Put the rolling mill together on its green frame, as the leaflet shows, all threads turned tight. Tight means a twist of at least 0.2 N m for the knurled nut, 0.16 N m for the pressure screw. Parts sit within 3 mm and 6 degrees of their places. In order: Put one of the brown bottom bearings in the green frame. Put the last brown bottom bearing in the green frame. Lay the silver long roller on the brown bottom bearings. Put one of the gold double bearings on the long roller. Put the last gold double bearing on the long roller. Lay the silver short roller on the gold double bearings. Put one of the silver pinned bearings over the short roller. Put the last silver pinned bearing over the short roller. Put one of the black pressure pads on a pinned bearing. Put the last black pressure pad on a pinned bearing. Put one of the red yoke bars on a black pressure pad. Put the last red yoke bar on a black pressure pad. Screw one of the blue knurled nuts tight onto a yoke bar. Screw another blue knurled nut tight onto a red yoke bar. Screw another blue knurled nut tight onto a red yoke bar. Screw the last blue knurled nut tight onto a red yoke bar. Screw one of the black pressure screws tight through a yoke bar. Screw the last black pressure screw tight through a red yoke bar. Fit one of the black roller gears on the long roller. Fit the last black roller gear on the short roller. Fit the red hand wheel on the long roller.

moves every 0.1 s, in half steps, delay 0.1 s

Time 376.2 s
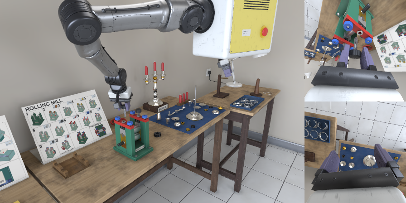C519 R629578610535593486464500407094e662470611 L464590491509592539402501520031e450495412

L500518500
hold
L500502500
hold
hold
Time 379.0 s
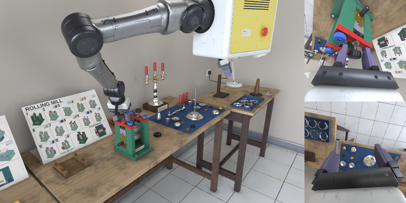C519 R629578610535593486464500407094e662470611 L463603493509591541402501520040e449504415

L500498500491500502500
L499496502475500505500
L501494504466500509500
L501496502464500508500
L499498502462500507500e490528534
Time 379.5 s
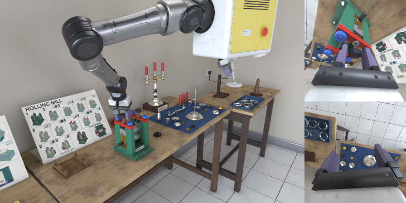C519 R629578610535593486464500407094e662470611 L463602493505597524402500520040e449506418

L499500502462500507500
L499500502470500508500
hold
L500500500496500501500
hold
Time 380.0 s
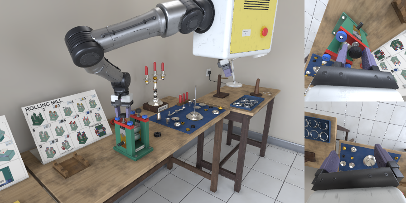C519 R629578610535593486464500407094e662470611 L463602493500600500402500520040e447513425

hold
L500502500500458500500
L500502500500418500500
L500500500500404500500
L500500500500402500500
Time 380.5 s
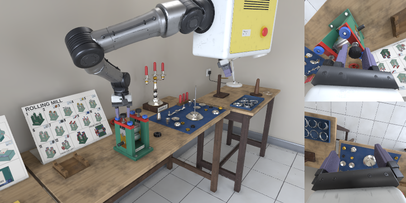C519 R629578610535593486464500407094e662470611 L463602493500600499402500481040e447513425

L500500500500400500500
L500500500502400501500
L500500500500402500500
L500500500500402500500
L500500500500402500500
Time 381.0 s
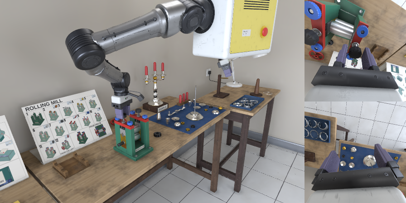C519 R629578610535593486464500407094e662470611 L463602493501600500457500410040e448515424

L502500499500402500500
L500500500500400500500e500500500
L500500500500400500500
L498500501500402500500
L502500501500410500500
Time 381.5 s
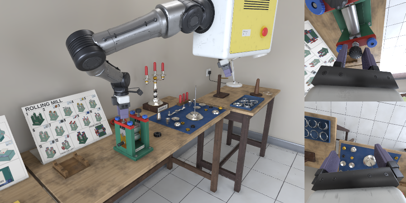C519 R629578610535593486464500407094e662470611 L463602493500600500540500408040e448515423

L500500500500442500500
hold
hold
L500500500500500500460
hold
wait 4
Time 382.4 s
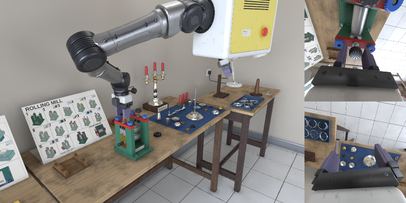C519 R629578610535593486464500407094e662470611 L463602493500600500575500434040e449516423

hold
hold
L500500500500508500500
L500500500500546500500
L500500500500586500500
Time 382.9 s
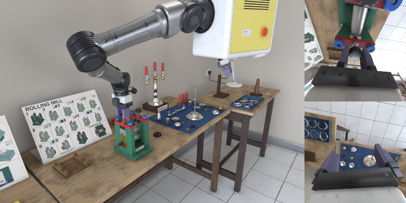C519 R629578610535593486464500407094e662470611 L463602493500600500573500432031e449516423

L500500500500602500500
L500500500500606500500
L500500500500606500500
L500500500500606500500
L500500500500608500500
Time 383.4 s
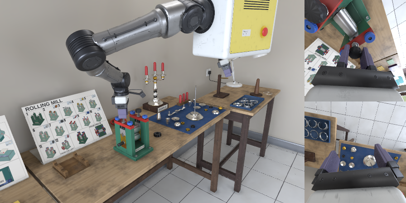C519 R629578610535593486464500407094e662470611 L463602493500600500491500400031e448515423

L500500500500606500500e494490506
L500500500500606500500
L500500500500608500500
L500500500500606500500
L500500500500606500500
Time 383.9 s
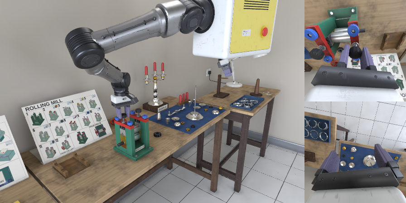C519 R629578610535593486464500407094e662470611 L463602493500600500410500455031e447514425

L500500500500606500500
L500500500500608500500
L500500500500608500500
L500500500500606500500
L500500500500606500500
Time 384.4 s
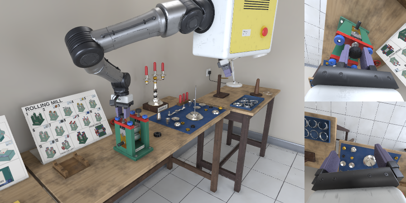C519 R629578610535593486464500407094e662470611 L463602493500600500415500552031e447513425

L500500500500608500500
L500500500500606500500
L500500500500606500500e496492507
L500500500500608500500
L500500500500608500500
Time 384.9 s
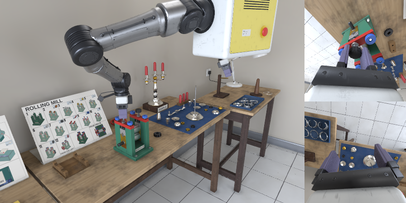C519 R629578610535593486464500407094e662470611 L463602493500600500498500600031e446512426

L500500500500606500500
L500500500500606500500
L500500500500608500500
L500500500500606500500
L500500500500606500500
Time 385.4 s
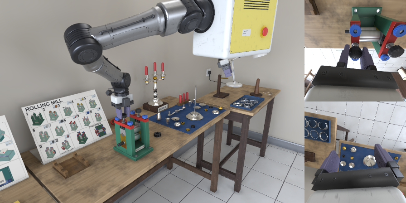C519 R629578610535593486464500407094e662470611 L463602493500600500584500554031e445511427

L500500500500600500500
L500500500500562500500
L500500500500522500500
hold
hold
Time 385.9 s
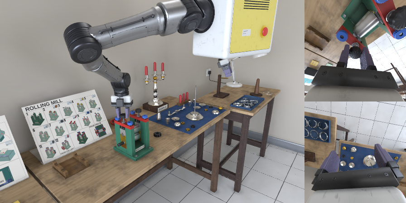C519 R629578610535593486464500407094e662470611 L463602493500600500599500489031e445510428

L500500500500500500510
L500500500500500500509
hold
hold
L500500500500492500500
L500500500500454500500
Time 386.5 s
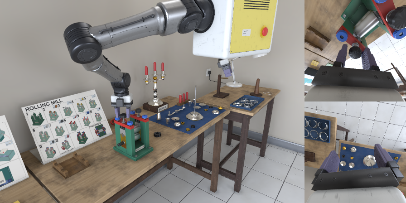C519 R629578610535593486464500407094e662470611 L463602493500600500599500489040e445510428

L500500500500414500500
L500500500500394500500e499500502
L500500500500392500500
L499498502500392500500
L500500500500392500500
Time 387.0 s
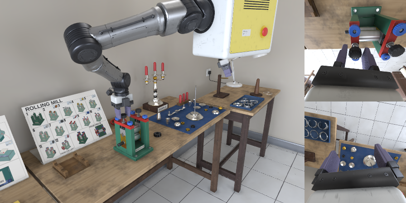C519 R629578610535593486464500407094e662470611 L463602493500600500574500567040e445510427

L500500500500392500500
L500500500500390500500
L500500500500392500500
L500500500500392500500
L501500498498392499500
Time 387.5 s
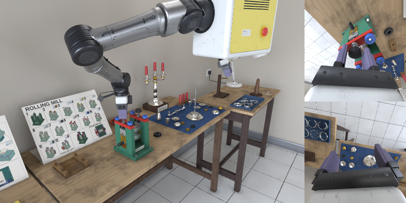C519 R629578610535593486464500407094e662470611 L463602493500600500481500598040e446512426

L500500500498390499500
L499500502500390500500
L500500500500392500500
L500500500500392500500e500500500
L500500500500392500500
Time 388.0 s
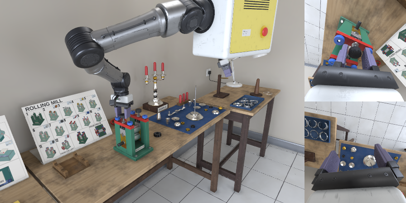C519 R629578610535593486464500407094e662470611 L463602493500600499406501533040e447513425

L500500500500392500500
L501502498500392500500
L500500500500392500500
L500500500500392500500
L500500500500392500500
